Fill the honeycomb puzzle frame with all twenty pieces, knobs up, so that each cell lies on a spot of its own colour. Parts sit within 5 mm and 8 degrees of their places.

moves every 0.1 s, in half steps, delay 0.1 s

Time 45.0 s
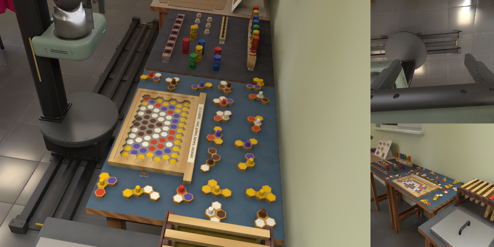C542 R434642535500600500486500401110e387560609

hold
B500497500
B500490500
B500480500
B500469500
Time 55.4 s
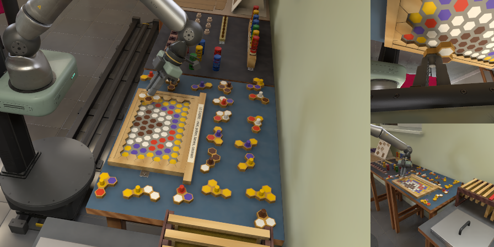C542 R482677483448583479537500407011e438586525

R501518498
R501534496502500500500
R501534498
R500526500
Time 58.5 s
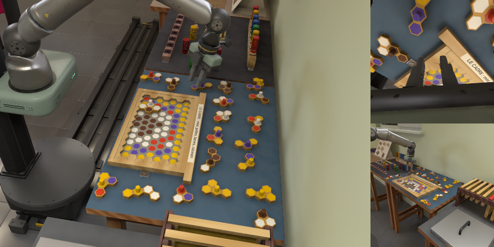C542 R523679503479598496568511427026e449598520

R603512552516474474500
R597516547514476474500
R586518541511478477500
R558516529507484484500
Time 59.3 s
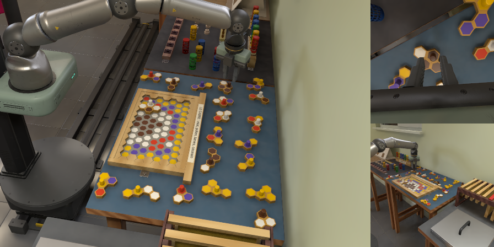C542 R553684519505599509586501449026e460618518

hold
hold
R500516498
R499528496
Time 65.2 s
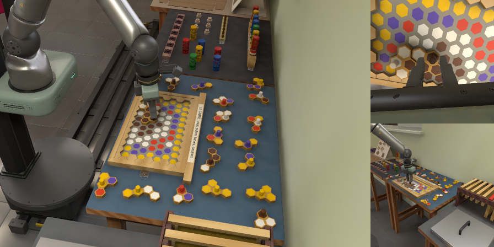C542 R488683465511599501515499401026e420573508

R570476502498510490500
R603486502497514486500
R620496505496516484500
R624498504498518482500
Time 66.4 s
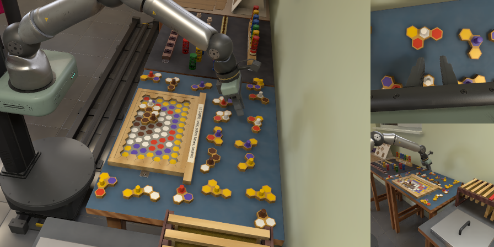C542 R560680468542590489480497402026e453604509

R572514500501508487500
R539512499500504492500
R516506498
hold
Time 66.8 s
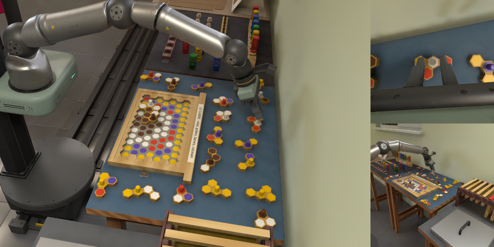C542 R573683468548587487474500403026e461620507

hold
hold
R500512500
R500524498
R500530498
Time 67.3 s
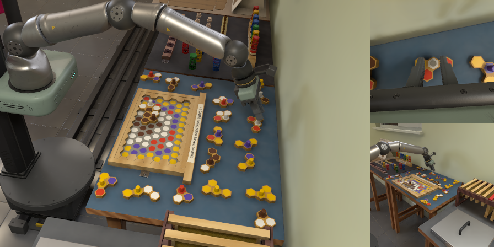C542 R574685468548587487474500403026e461622506

R498524499
R500516500
R500508500
R500504500
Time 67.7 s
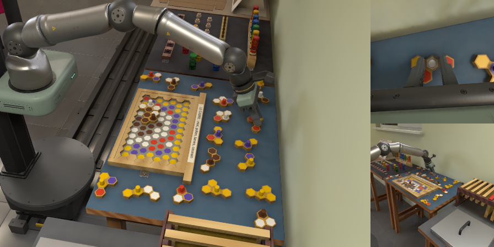C542 R574690468548587487474500403026e462623506

hold
R500500500500500500474
hold
hold
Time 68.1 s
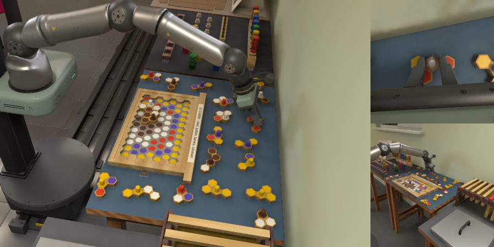C542 R573690468548587487474500403012e462623506

hold
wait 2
R500480500
R498462500
R488452495500504500500
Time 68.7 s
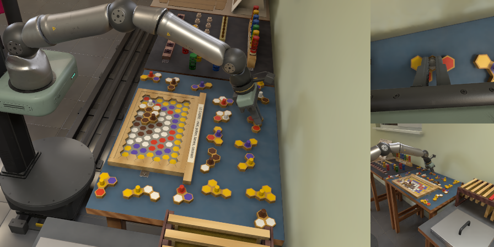C542 R573689468548587487474500403011e461622506

R473456488500510500500
R441462477500520500500
R414476467500530500500
R398490460500534500500e457424543
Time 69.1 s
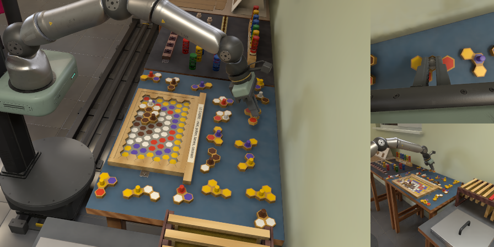C542 R564678464547586481463500407011e454606511

R396498459500536502500
R395500457500536502500
R395500457500536502500
R394502459500536502500
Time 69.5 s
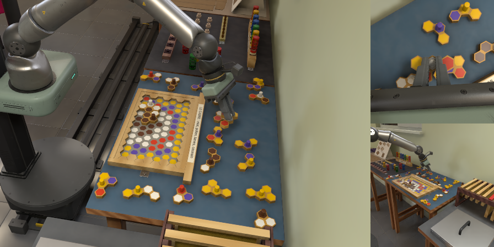C542 R541678455540587470440500420011e445594519

R394502459499536502500
R395504457499536502500
R398506458500536500500
R403506461500534500500
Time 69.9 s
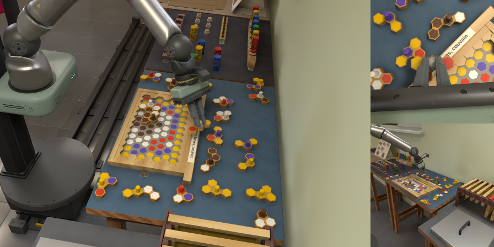C542 R518678445530587460420500439011e439587524

R415506469500528502500
R442506479500520502500
R468504487498512500500
R486502495
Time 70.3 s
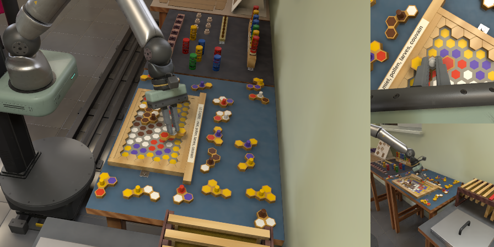C542 R502679439522587456411500455011e437585526

hold
hold
R502500500
hold
hold
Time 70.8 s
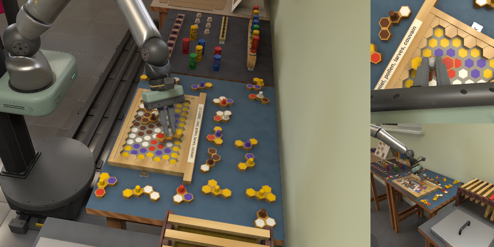C542 R501679439521586455410499456011e437585526

R500512500502500501500
R502522500
R502524500
R500522500
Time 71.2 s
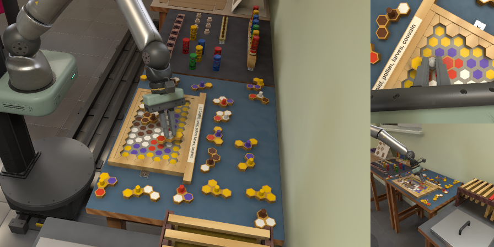C542 R501683439521587456410499456011e438586525

R498520500
R500516500
R500512500
R500512500
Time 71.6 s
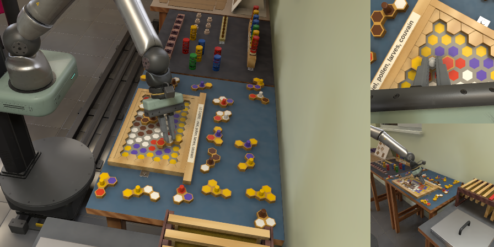C542 R501687439521587456410499456011e439588524

hold
hold
R500500500500500500515
hold
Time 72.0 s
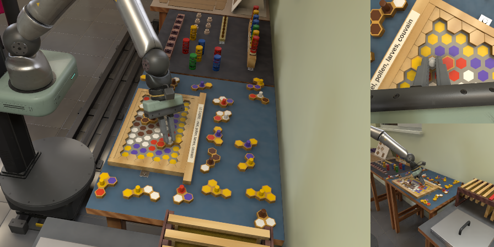C542 R501688439521587455410499456011e440588524

hold
hold
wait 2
R500482500e498498511
R501462498e490490511
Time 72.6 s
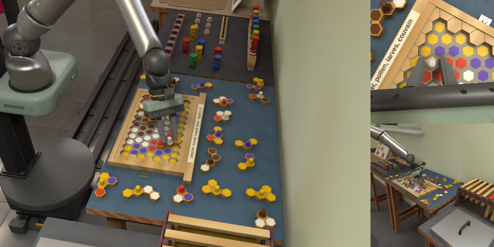C542 R501686439521587455410499456026e440588525

R508458492500494502500e488488493
R519466475503486503500e493490469
R541480449505472505500
R559490427508458506500
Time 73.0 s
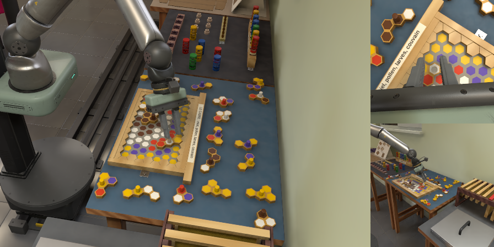C542 R504679435523588458414498449026e438586522

R568498412507450504500
R570502412505448503500
R572508411504446501500
R572512411503446497500
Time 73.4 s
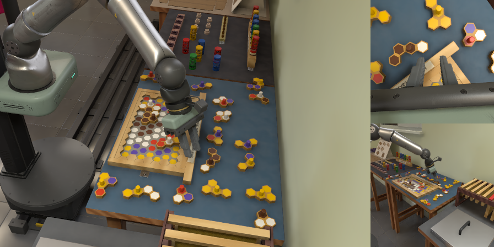C542 R519679416532591473438498421026e441592497

R566516415501450496500
R559518427499458496500
R541516449499470496500
R522514472501482496500
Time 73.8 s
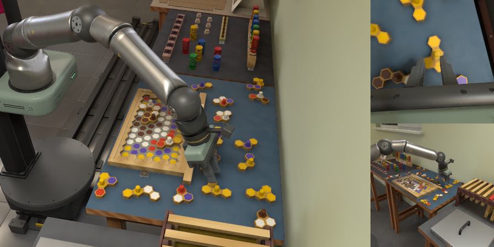C542 R533682399540591486469499405026e444613472

hold
R503504497
hold
hold
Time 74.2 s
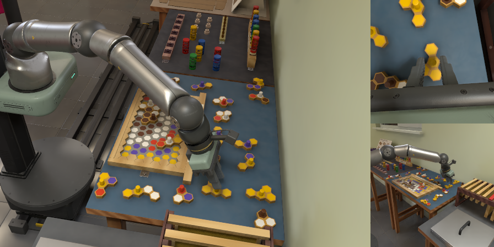C542 R535683397542590489474500403026e445621466

R500514500
R502526500
R502530500
R500524500
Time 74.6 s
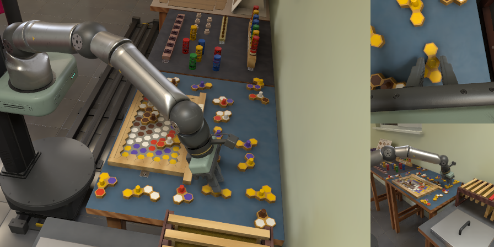C542 R535687397542590489474500404026e445622466

R500516500
R500508500
hold
hold
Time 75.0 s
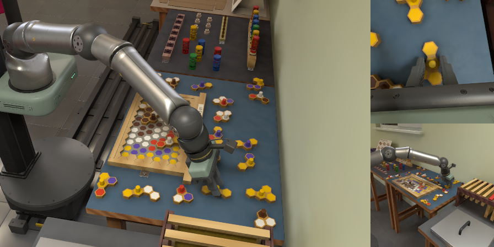C542 R535690397542590489474500404026e445623465

R500500500500500500474
hold
hold
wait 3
R500482500
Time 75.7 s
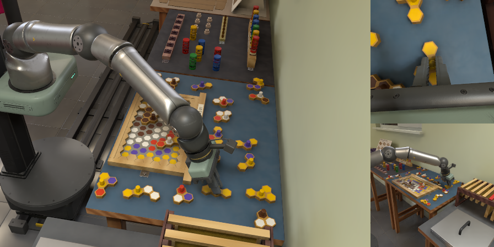C542 R535690397542590489474500404011e445623465

R498462500
R495452503500510500500
R491454506500522500500
R480464513498546500500
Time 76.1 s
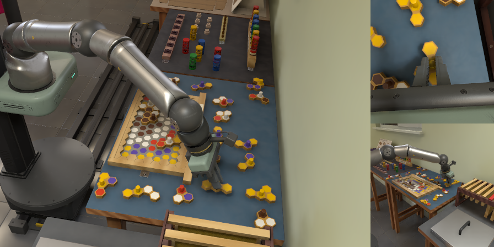C542 R534682397542590487468501405011e445617468

R470476519498568500500e518440586
R463488525500578500500e526458594
R459496526500580502500
R457500527500582502500
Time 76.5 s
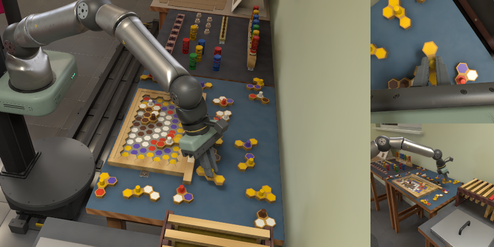C542 R527678402530590468426501433011e449607487

R459502528500584500500
R457502529498582500500
R458500530499582502500
R456500533500582502500
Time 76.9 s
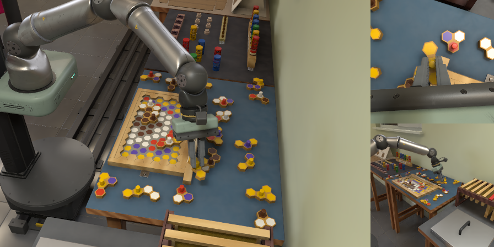C542 R519678407509590457402501481011e454609499

R459502534500582500500
R457502535500582500500
R459504536500582500500
R459504536500584500500
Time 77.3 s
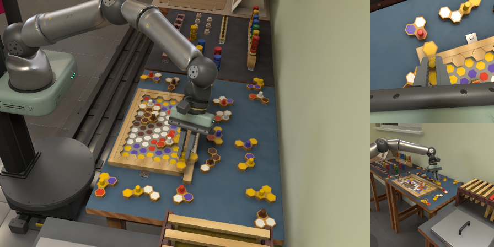C542 R509678414482590460409501542011e459616504

R460506538502582500500e510532483
R463508535502576500500
R470508532500566500500
R478506522500546500500
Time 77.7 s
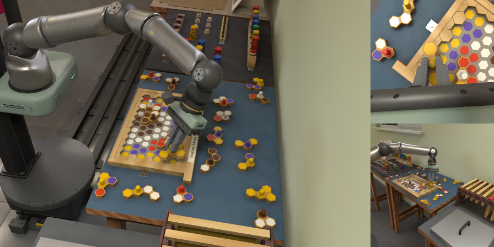C542 R500679423461590480456501590011e461623501

R489506513500526500500
R495504505
R499500502502502500500
hold
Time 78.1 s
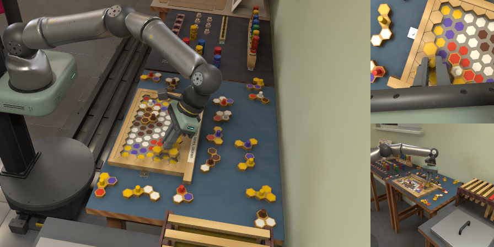C542 R497680426458590487473501596011e461624500

R502500500500500500500
hold
R500502498
R500510498
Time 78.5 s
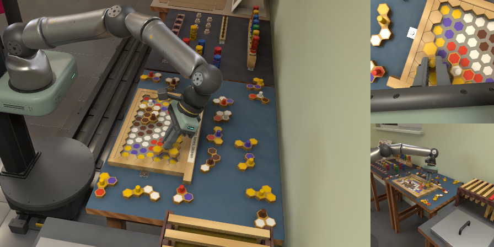C542 R498680426458590488473501596011e461624500

R500522500
R500526500
R500522500
R500518500
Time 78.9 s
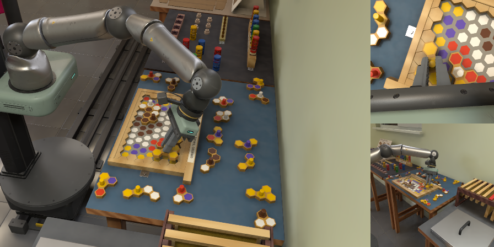C542 R498684426458590488473501596011e461625500

R500516500
R500514500
R500512500
hold
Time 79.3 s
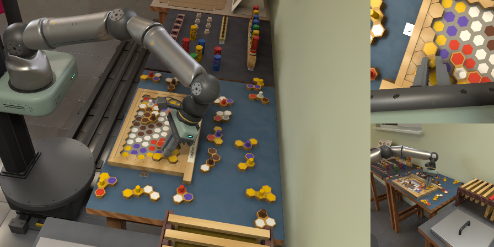C542 R498687426458590487473501596011e462627500

R500502500
hold
hold
R500502500500500500515
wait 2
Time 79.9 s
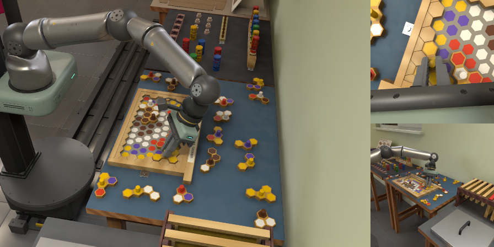C542 R498688426458590488473501596026e462627500

hold
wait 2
R500480500
R502462500
R513460493498502492500
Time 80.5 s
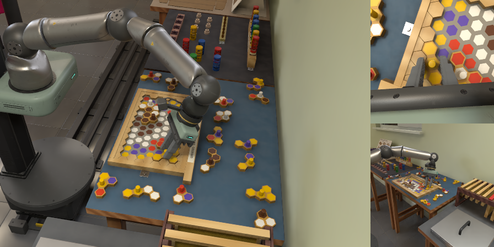C542 R498685426458590487473501596026e461625500

R533468484497504480500
R565480470492510459500
R596492455490516439539
R613496449489520429500e490488474
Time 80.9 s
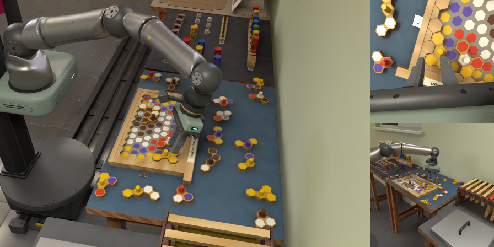C542 R505679422473595486477508597026e459622496

R619498445492522424500
R619502445496520423500
R618500443498520422500
R619502445502518421500
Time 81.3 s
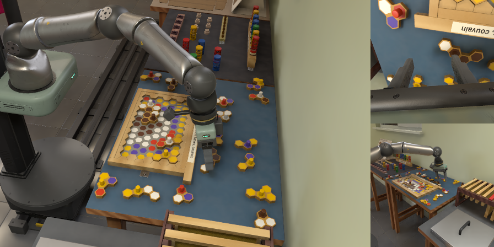C542 R534679409531593481504519598065e456621488

R617506448504516421500
R607510448505514427500e492548447
R592512456507512435500
R563516469505508454500
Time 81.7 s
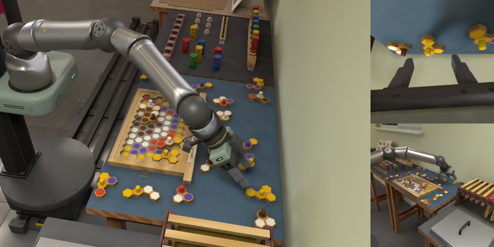C542 R556680400569569479521509597065e455627479

R532512480502504475500
R515506492501502487500
hold
hold
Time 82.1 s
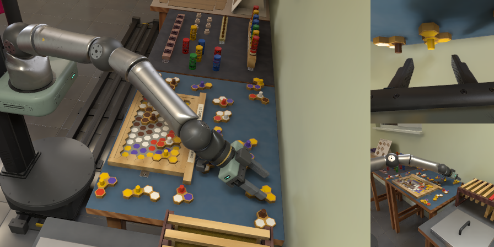C542 R565682395583552477527500596065e454636471

hold
R500514500500500500461
R498528500
R498530500
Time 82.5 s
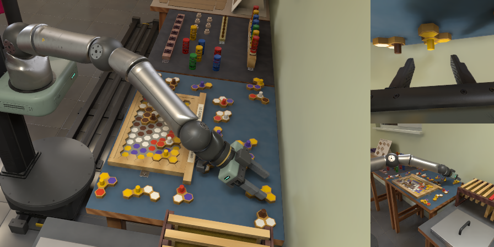C542 R565683395583551477527500596047e454636471

R498522500
R500516500
R500510500
hold
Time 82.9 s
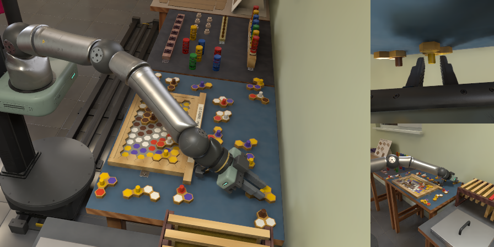C542 R565689395583551477527500596026e454638471

hold
R500500500500500500474
hold
hold
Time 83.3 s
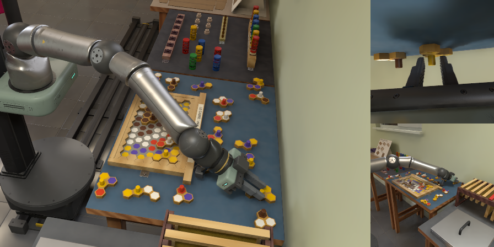C542 R565689395583551477527500596013e454638471

hold
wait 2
R500482500
R499462502500498500500
R493452514500492500500
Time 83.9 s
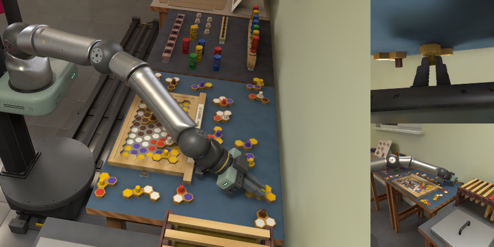C542 R565686395583551477526500596011e454636471

R486456528500484500500
R470466563500466502500e488432519
R455478595500450502500e482422521
R446488611500442500500e478432513
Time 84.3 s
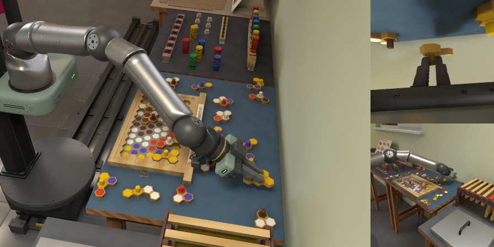C542 R560678405585552493508500600011e451621475

R441498615502438500500e480450509
R439500615502438500500
R439500615500438500500
R436502614500436502500
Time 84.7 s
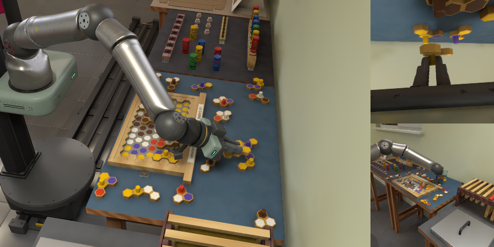C542 R548677427582551526469500595011e447613477

R436502614500436502500
R434502612500438502500
R432502613500438502500
R431504609500438502500e510494524
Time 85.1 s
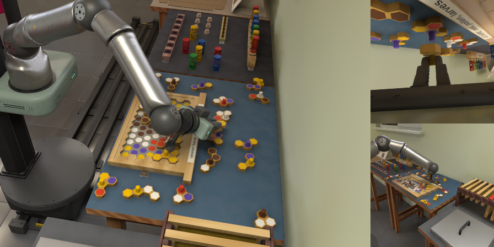C542 R534677452561552560430501571011e445608479

R430506605502438500500
R435508600500442500500
R442508586500448502500
R458506559500464502500
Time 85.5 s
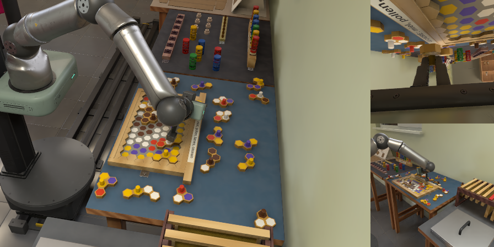C542 R517678477525551582404501529011e447605486

R477506532500480502500
R491504512500490500500
hold
R500500500
